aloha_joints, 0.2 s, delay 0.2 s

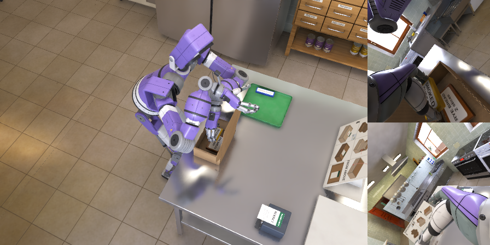R joints 121 50 -45 128 -132 97 -32, 514 -149 481, 76 62 -16, 61 -78 -14, 96, tips 15 -12 123, 21 106 124, 4 106 125, -13 107 122. L joints 94 2 -67 116 55 -84 1, 357 -183 130, 31 -2 -95, 6 100 0, 82, tips 15 1 125, 20 -97 127, 4 -93 126, -12 -90 122. Torso joints 422. Base. Camera 689 -1179 1753, -26 50 -82, 91 42 -3
[1.634, 0.040, -1.172, 2.027, 0.958, -1.467, 0.026, 0.85, 0.015, 0.001, 0.125, 0.020, -0.097, 0.127, 0.004, -0.093, 0.126, -0.012, -0.090, 0.122, 2.115, 0.870, -0.780, 2.240, -2.306, 1.690, -0.563, 1.00, 0.015, -0.012, 0.123, 0.021, 0.106, 0.124, 0.004, 0.106, 0.125, -0.013, 0.107, 0.122, 0.422, 0.000, 0.000, 0.000]

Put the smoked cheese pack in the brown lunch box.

[1.497, 0.098, -1.293, 2.013, 0.809, -1.339, -0.018, 0.69, 0.015, -0.018, 0.126, 0.020, -0.094, 0.128, 0.004, -0.082, 0.125, -0.012, -0.089, 0.122, 2.116, 0.869, -0.780, 2.240, -2.306, 1.690, -0.563, 1.00, 0.015, -0.012, 0.123, 0.021, 0.106, 0.124, 0.004, 0.106, 0.125, -0.013, 0.107, 0.122, 0.422, 0.000, 0.000, 0.000]
